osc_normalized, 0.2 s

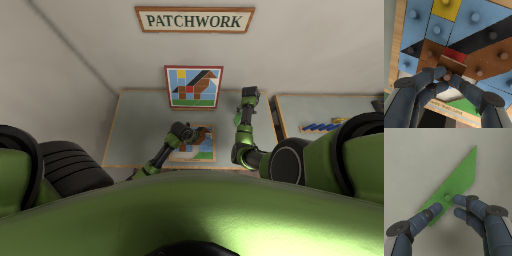R 519 -379 853, -3 12 -99, -22 97 12, 16, tips 0 -17 145, 12 16 146, -12 16 146. L 305 4 874, -2 13 -99, 20 -97 -13, 2, tips 0 11 145, 12 -11 147, -12 -5 145. Base. Head -2 69. Camera 88 -3 1674, 36 -1 -93, -4 -100 0

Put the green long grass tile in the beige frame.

[0.000, 0.000, 0.000, 0.000, 0.000, 0.000, 0.75, 0.000, 0.000, 0.000, 0.000, 0.000, 0.000, 0.000, 0.000, 0.000, -0.114, -0.126, -0.057, 0.000, -0.002, 0.018, 1.00, 0.000, 0.000, 0.000, 0.000, 0.000, 0.000, 0.000, 0.000, 0.000, 0.000, 0.000, 0.000, 0.000, 0.000]
